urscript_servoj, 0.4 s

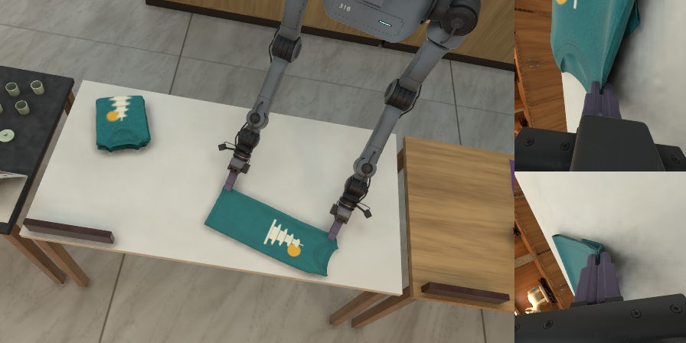R joints 4 -4 3 52 1 -5 -95, 530 -223 25, 76 -1 -64, -64 0 -76, 4. L joints 5 -5 4 50 0 -4 -96, 536 216 26, 77 -1 -64, -64 0 -77, 4. Torso joints 765. Base. Camera 1258 23 1555, -48 -10 -87, -40 91 12
servoj([0.0640, -0.0744, 0.0585, 0.8989, 0.0185, -0.0886, -1.6624]) # right
rq_move(245) # right
servoj([0.0820, -0.0841, 0.0727, 0.8760, 0.0006, -0.0781, -1.6833]) # left
rq_move(245) # left
set_torso([0.765])
set_base([0.000, 0.000, 0.0000])

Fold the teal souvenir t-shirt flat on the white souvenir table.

rq_move(202) # right
servoj([0.0818, -0.0837, 0.0725, 0.8771, 0.0006, -0.0808, -1.6832]) # left
rq_move(202) # left
